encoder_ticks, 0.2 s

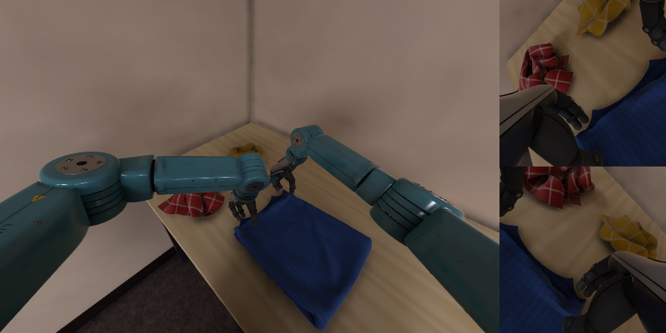R joints 77 11 -62 45 63 -74 -14, 628 -125 850, -24 -23 -94, 69 64 -34, 43, tips 15 18 124, 21 76 126, 4 76 125. L joints 90 7 -99 81 67 -87 120, 504 7 850, -24 -23 -94, -69 -64 34, 44, tips 15 -17 124, 21 -77 125, 4 -77 125. Torso joints 279. Base. Head 0 40. Camera 164 0 1344, 77 0 -64, 0 -100 0
2924,2171,1342,2566,2760,1206,1884,43,15,18,124,21,76,126,4,76,125,3070,2133,922,2973,2815,1056,3416,44,15,-17,124,21,-77,125,4,-77,125,279,0,0,2048,2047,2503

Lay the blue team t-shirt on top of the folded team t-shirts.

2895,2220,1356,2649,2762,1224,1904,50,15,12,124,21,81,126,4,81,125,3073,2120,906,2996,2789,1039,3456,52,15,-12,124,21,-82,125,4,-82,125,279,0,0,2048,2048,2503
